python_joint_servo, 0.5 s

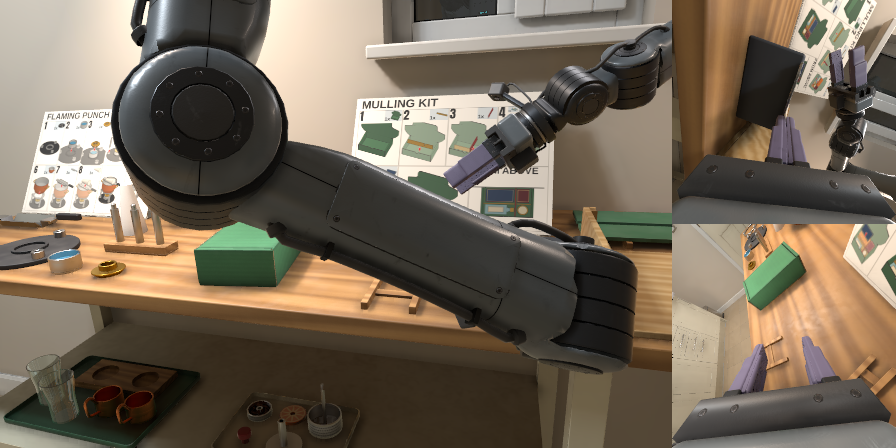R joints 19 67 -92 134 12 -20 -124, 228 -80 153, 38 71 -59, 64 -66 -39, 50. L joints -27 20 -92 84 59 28 -77, 18 -73 81, 76 -63 -15, 20 1 98, 0. Torso joints 674. Base. Camera -439 361 336, 90 -31 -30, -34 -94 -6
right.servo_j([0.326, 1.177, -1.608, 2.347, 0.214, -0.352, -2.167])
right.gripper.move(0.050)
left.servo_j([-0.478, 0.354, -1.598, 1.459, 1.036, 0.492, -1.341])
left.gripper.move(0.000)
torso.move(0.674)
base.move(0.000, 0.000, 0.000)

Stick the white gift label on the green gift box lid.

right.servo_j([0.325, 1.177, -1.608, 2.346, 0.215, -0.352, -2.167])
left.servo_j([-0.457, 0.475, -1.610, 1.700, 0.902, 0.267, -1.261])
